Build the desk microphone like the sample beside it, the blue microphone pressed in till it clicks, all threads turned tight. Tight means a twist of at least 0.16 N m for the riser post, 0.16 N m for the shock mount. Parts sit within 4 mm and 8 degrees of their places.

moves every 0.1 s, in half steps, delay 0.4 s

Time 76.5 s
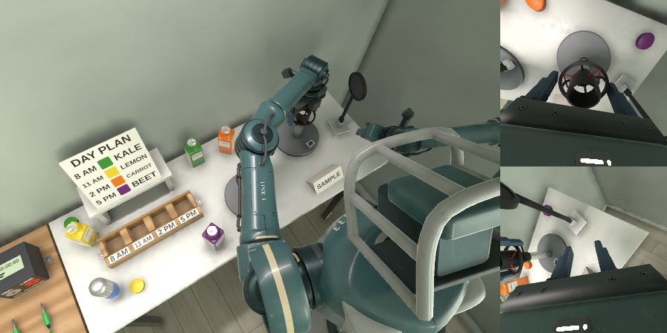C565 R599729385486582556592532476041e679663347 L552727402500600500577500564091e509662340

L500500500499388502500
L502500501499404502497
L502500501500480500500
L500500503501564498497
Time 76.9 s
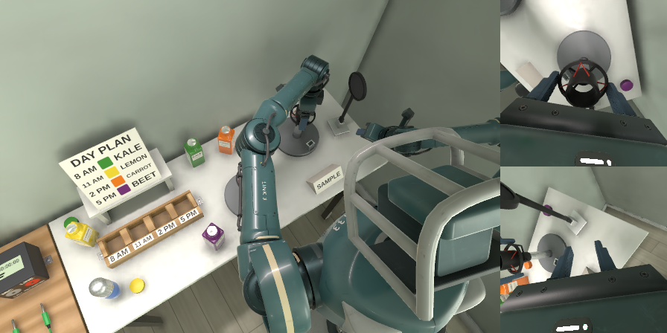C565 R599729385486582556592532476041e679663347 L552727402500600500493500600085e510661340

L500500503501606498500
L499500502501614498500
L500500503501614498500
L500500503501614498500
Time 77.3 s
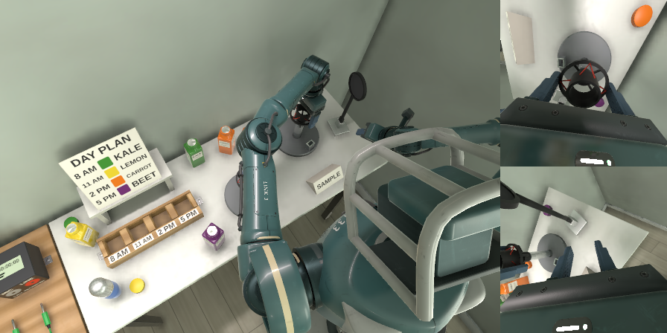C565 R599729385486582556592532476041e679663347 L552727402500600500457500590084e510661340

L500500503502616497500
L500500503502616497500
L500500503502614497500
L500502503502614497500
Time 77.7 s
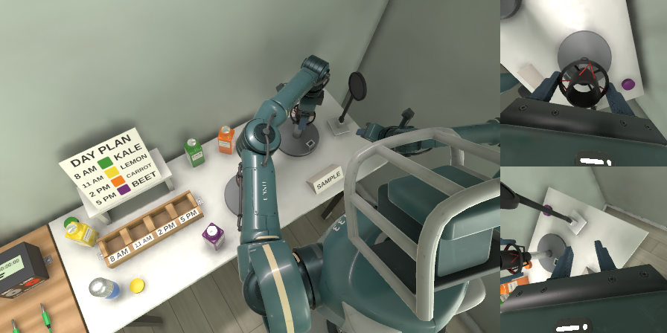C565 R599729385486582556592532476041e679663347 L552727402500600499536501593084e510663340

L502502504502614497500
L502502504504614495500
L502502504504616495500
L502500504501616496500
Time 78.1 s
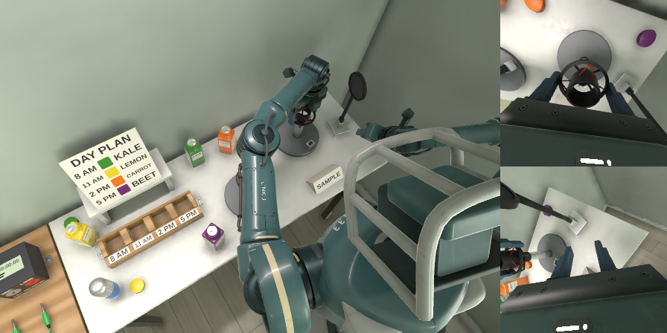C565 R599729385486582556592532476041e679663347 L552727402499600499590501544084e510663340

L502500504501614496500
L503500502501614496500
L503500502501616496500
L503500502501616496500
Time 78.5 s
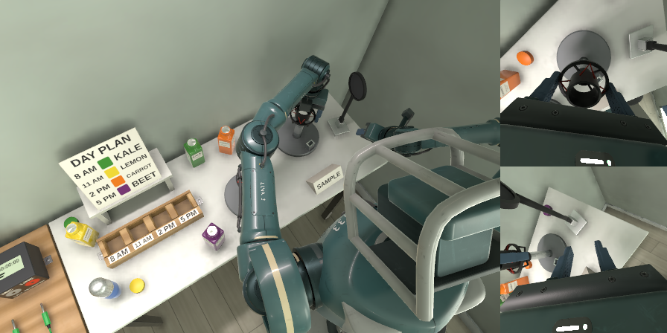C565 R599729385486582556592532476041e679663347 L552727402499600500593501463084e509664340

L502500501501614496500
L502500501500616497500
L502500501500614497500
L502500501500614497500
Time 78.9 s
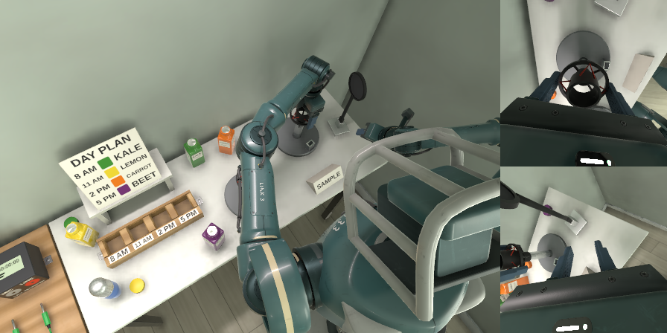C565 R599729385486582556592532476041e679663347 L552727402499600500535501406084e509665340

L502500501501616498500
L502500501501614498500
L502500501501614496500
L502500501501612496500
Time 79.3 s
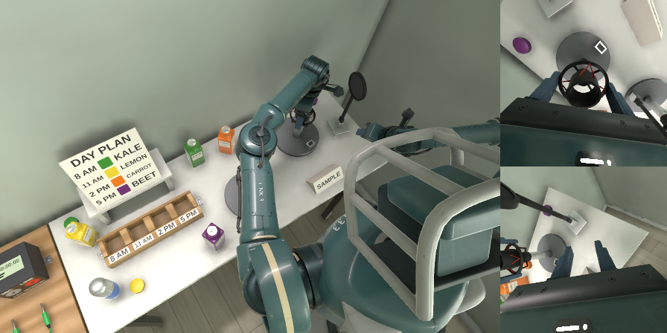C565 R599729385486582556592532476041e679663347 L552727402500600500454500411084e509666340

L502502501502612497500
L502502501502606497500
L502502501500566497500
L502502501500524497500
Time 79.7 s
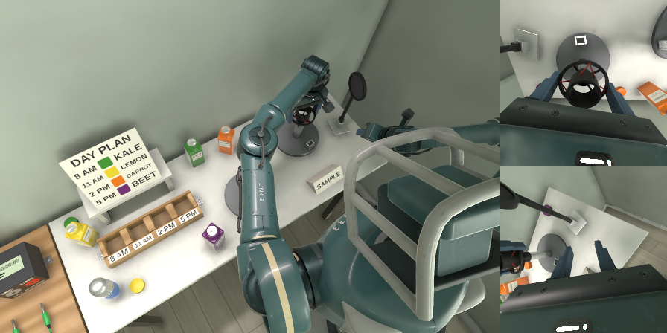C565 R599729385486582556592532476041e679663347 L552727402500600499401500486084e509667340

hold
hold
L502500501498456499508e502492501
L502500501500412500500
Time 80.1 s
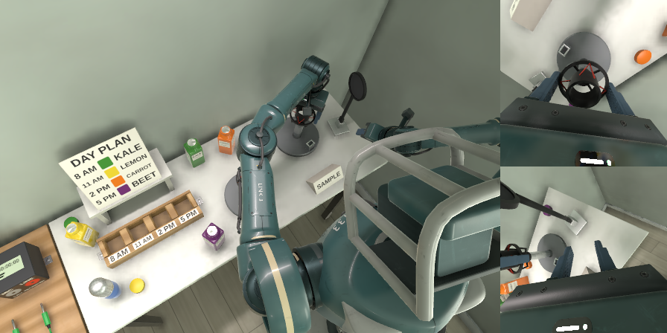C565 R599729385486582556592532476041e679663347 L552727402499600500410499543084e509667340

L502500501500394500500
L498500499498394499500
L497500500499396502500
L500500500499396502500
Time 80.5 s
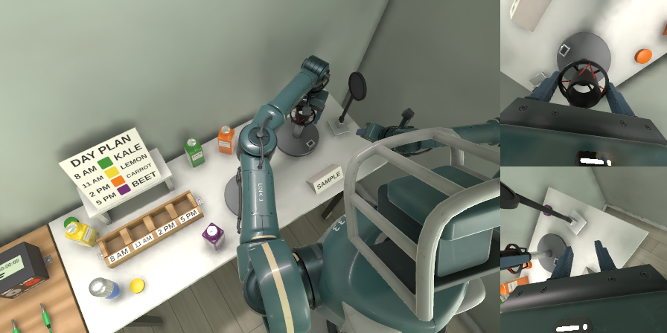C565 R599729385486582556592532476041e679663347 L552727402499600500403499525088e509666340

L501500498499396502500
L500500500499396502500
L500500500499394502500
L500500500500394500500
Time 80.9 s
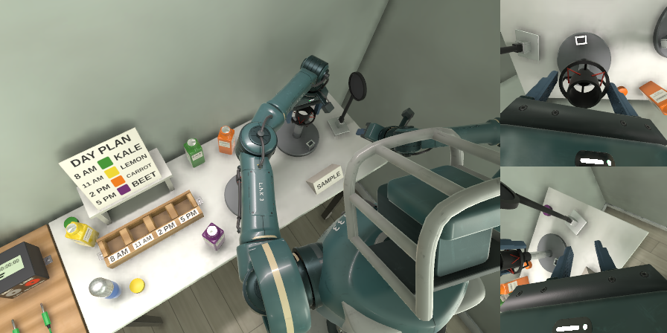C565 R599729385486582556592532476041e679663347 L552727402500600500409500458092e509665340

L499500502500396500500
L499500502499396502500
L500500500499394502500
L501500498499394502500
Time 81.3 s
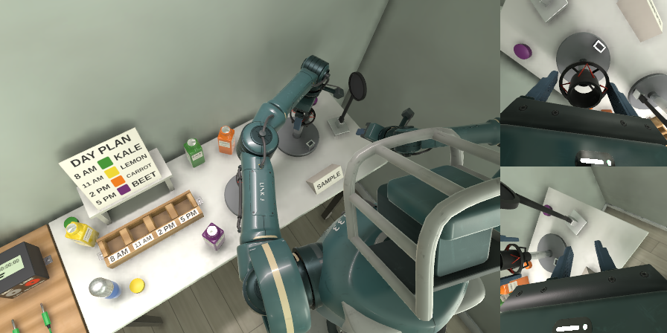C565 R599729385486582556592532476041e679663347 L553727402500600500475500403092e509665340

L500500500499394502500
L502500501499396502500
L500500500499396502500
L500500500499396502500
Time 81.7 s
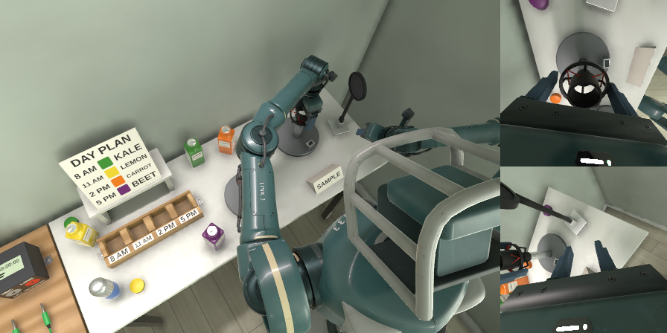C565 R599729385486582556592532476041e679663347 L552727402500600500550500414092e509664340

L498500499499396502500
L500500500499394502500
L500500500499394502500
L500500500499394502500
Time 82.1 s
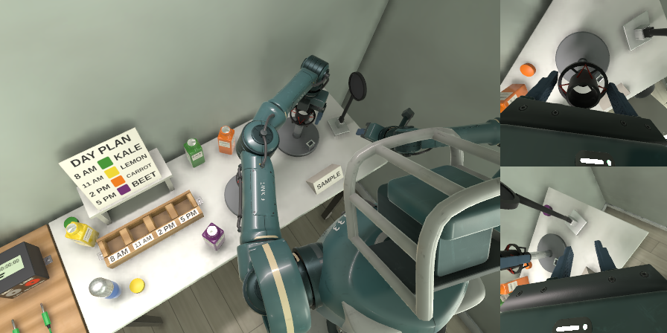C565 R599729385486582556592532476041e679663347 L553727402500600500594500465092e509664340

L500500500499396502500
L500498500499396502500
L500498500499394502500
L500500500499394502497
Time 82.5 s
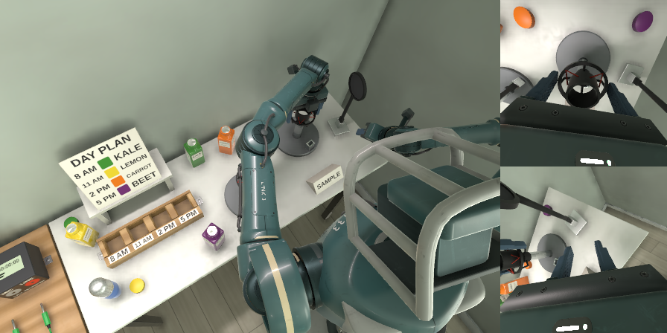C565 R599729385486582556592532476041e679663347 L552727402500600500587500550092e509663340

L500500500499396502500
L500500500499396502497
L500500500499396502500
L502500501499410502497
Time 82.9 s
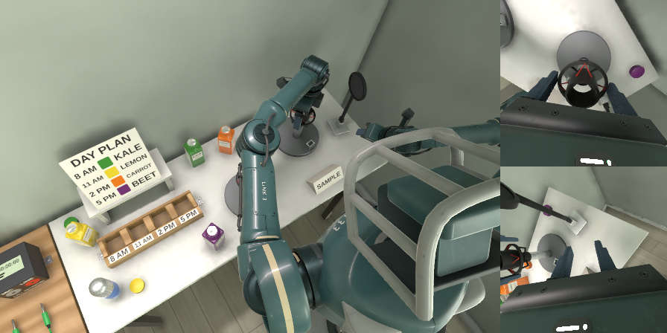C565 R599729385486582556592532476041e679663347 L552727402500600500536500593092e510662340

L500500500500484500500
L500500500501564498497
L497502500501604498500
L497502500501612498500
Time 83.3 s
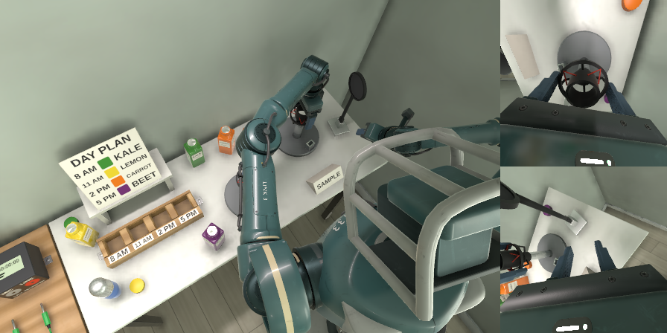C565 R599729385486582556592532476041e679663347 L552727402500600500452500588084e510662340

L498502503501614498500
L498502503503612500500
L498502503504612498500
L498502503502612497500
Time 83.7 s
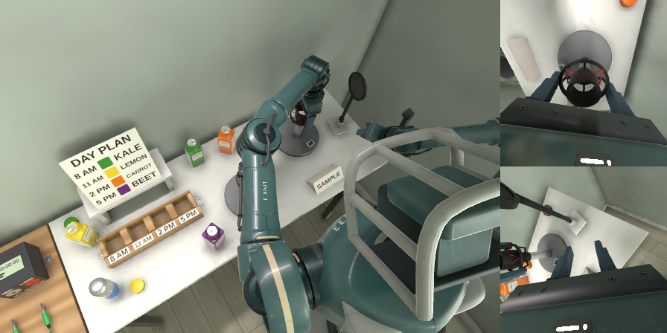C565 R599729385486582556592532476041e679663347 L553727402500600500495500600082e510662340

L499502504504612498500
L499502504504612498500
L499502504502612497500
L501502506502612497500
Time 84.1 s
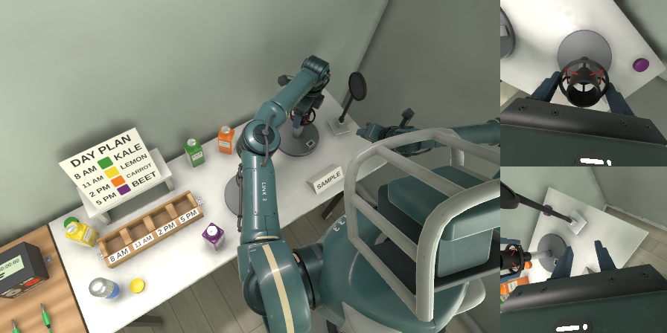C565 R599729385486582556592532476041e679663347 L552727402500600499571501570082e509663340

L501502506502612497500
L502502504502612494500
L502502504501612496500e498496499
L502502504501612496500
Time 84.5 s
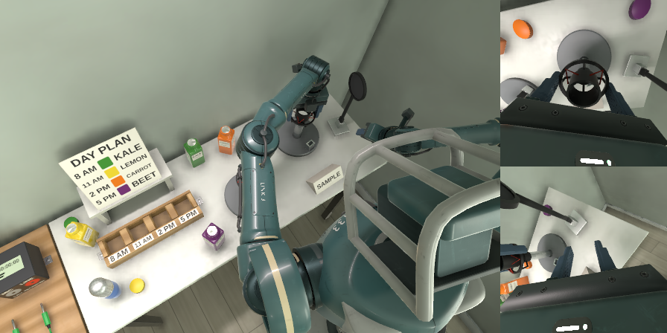C565 R599729385486582556592532476041e679663347 L552727402499600499600501494082e509664340

L502502504501612496500
L503502502501612496500
L503502502502614497500
L503502502502612497500
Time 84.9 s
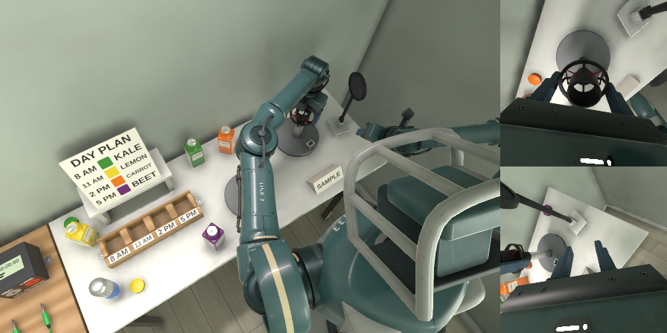C565 R599729385486582556592532476041e679663347 L552727402499600500563501422082e509664340

L503502502501612498500
L503502502501612498500
L504502501501614496500
L503502500501614496500
